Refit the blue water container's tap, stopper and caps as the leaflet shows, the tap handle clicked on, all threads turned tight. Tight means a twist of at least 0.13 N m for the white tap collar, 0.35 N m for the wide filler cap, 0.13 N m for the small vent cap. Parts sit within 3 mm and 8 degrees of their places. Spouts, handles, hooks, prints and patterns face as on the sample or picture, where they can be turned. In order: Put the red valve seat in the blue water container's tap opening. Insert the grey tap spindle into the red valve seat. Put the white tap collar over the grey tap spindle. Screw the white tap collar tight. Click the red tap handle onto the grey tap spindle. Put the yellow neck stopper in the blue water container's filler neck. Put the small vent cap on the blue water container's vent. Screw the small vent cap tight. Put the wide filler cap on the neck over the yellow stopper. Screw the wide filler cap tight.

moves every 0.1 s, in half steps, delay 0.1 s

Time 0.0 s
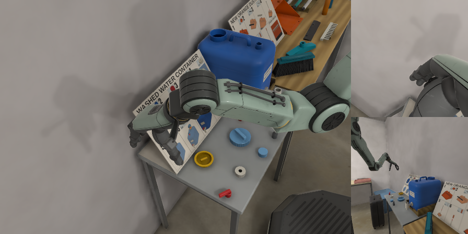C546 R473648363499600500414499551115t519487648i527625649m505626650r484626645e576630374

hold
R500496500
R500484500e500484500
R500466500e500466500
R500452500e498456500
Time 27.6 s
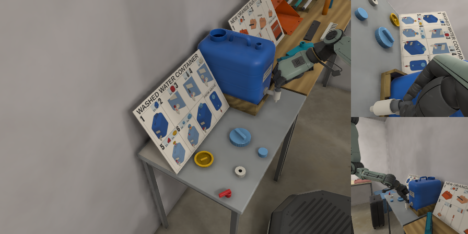C546 R590703484478589539406492466000t519542648i522567650m508554576r487551567e638630395

hold
Rt502508498i501492498
Rt501500500i500499500
Rt500499500i500501500
Rt500499500
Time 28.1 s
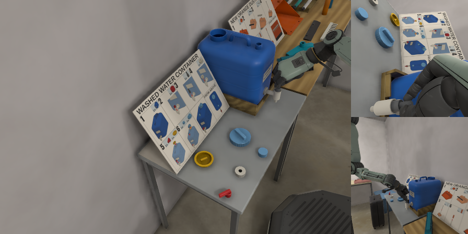C546 R590703484478589539406492466001t519540649i521569651m508554576r487551567e638630394

Rt500499500
Ri500501500
Rt500495499i499505499m500500501r500500501
Rt501493500i499510499m500499506r500498506
Rt501495500i499508499m500499505r500497508
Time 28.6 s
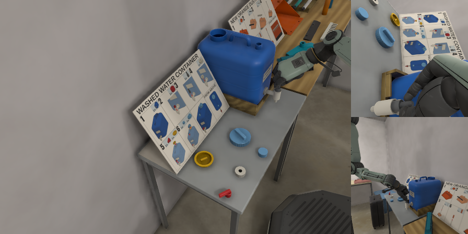C546 R590704484478589539406492466004t519538648i521570650m508554576r487551567e638630395

Rt501498500m500499509r500497508
R500498500496500497500t500501500i500501500r500499506
R500494502487502493500m499500506r500500504
R497494505476506487500
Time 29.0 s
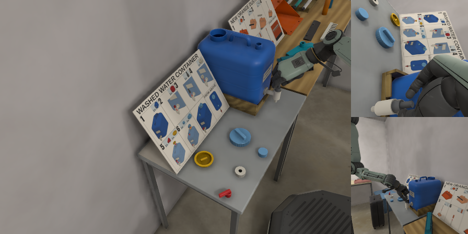C546 R590703484479590538406492466012t519534648i521578649m508552586r487548577e638630395

R496496507468508479500m500500502
R496496509466508479500t500503500i500499500r500500501
R496496507471506484500t500504500i500497500
R497498504482504490500t500504500
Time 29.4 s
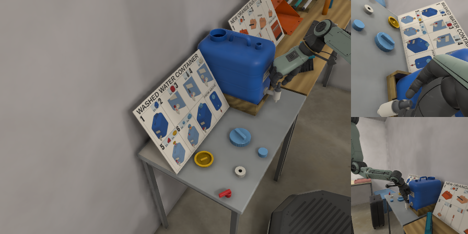C546 R590703485492598518404498472010t519535648i521578650m508552589r487548579e636629405

Rt500504500i500497500
R500498498498500500500t500503500i500497500
Rt500503500i500497500
R500500502498500500500t500503500i500497500
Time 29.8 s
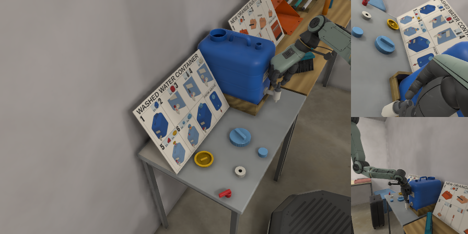C546 R590702485497599510403500474004t520540648i521575650m508552589r487548580e635629409

R500504502492500498500t500504500i500497500
R500508502490500498500t500499500i501497500
R500512502i501496500
R498516500496500499500t501507498i501495498m500500499r500500499
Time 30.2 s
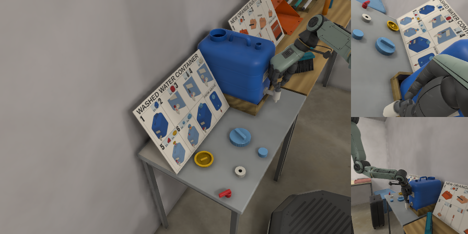C546 R590703485498600506403500474000t520542649i521572650m508552589r487548580e635628412

R500516500t501515496i501489496m500500496r500500497
R500520500i501489496r500500496
R500524500t501513496i502488496m500500496r500500496
R500522500t502514495i502486495m500500496r500500497
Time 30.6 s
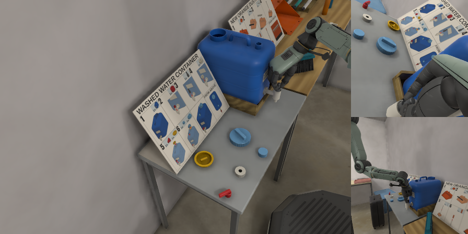C546 R590706485498600504403499474000t519544648i522570649m508552586r487548577e634628414

R500518500t502515495i502485495m500500496r500500497
R500514500t502516495m500500496r500501497
R500514500500500498500i503485494m500500496r500501497
R500510500t501509497i501492497m500500499r500500499
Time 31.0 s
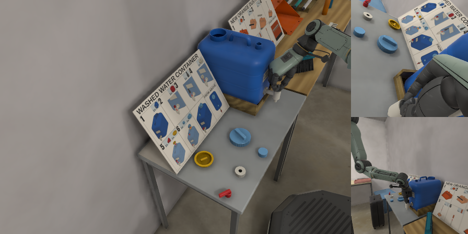C546 R590708485497600504403499474000t519544648i522569649m508552581r487549573e634627415

R500502500500500498500t500500499i500501500m500500502r500499502
R498496500502500498500t500499500
R500492498504500499500t500499500m500500502
R500488498510500502500t500499500i500501500
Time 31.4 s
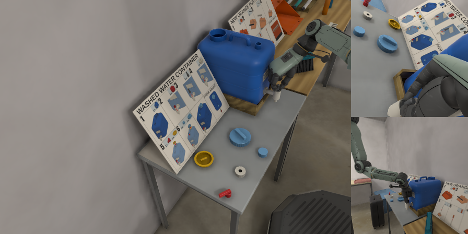C546 R590708485498600505403499474000t519543648i522571649m508552581r487548573e634628414

R501484496514500503500t500499500
R501480494522500504500t500495500i499505500
R501478494531500508500t501492500i499508500m500500503r500500503
R502480492531500508500t501493500r500500505
